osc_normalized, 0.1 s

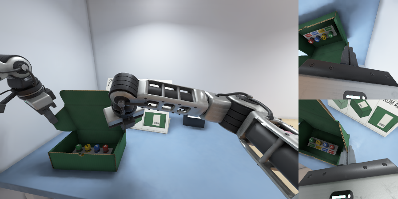R 534 -65 148, 61 -3 -79, 16 -97 16, 2. L 627 187 165, 32 -14 -94, 74 65 16, 2. Base. Head -18 18. Camera 129 -29 378, 90 -30 -31, -31 -95 0

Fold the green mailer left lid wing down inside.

[0.009, 0.018, 0.002, 0.032, -0.003, -0.081, 1.00, -0.014, -0.015, 0.000, -0.025, 0.018, 0.105, 1.00, 0.000, 0.000, 0.000, 0.000, 0.000]
